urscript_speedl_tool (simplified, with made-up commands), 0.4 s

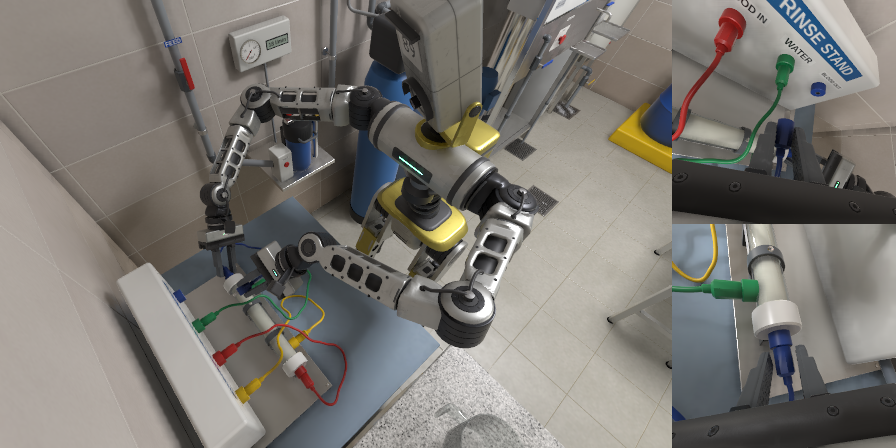R -269 845 432, 10 72 -69, -68 -46 -58, 28. L -174 711 322, -76 63 -13, -55 -53 64, 19. Base. Camera 911, 3 82 58, 100 -4 0

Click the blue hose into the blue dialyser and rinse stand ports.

right: speedl(in_tool([0.014, 0.015, -0.053, 0.07, -0.08, 0.00]), a=5)
right: rq_move(162)
left: speedl(in_tool([0.000, 0.000, 0.000, 0.00, 0.00, 0.00]), a=5)
left: rq_move(255)
set_base([0.000, 0.000, 0.000])
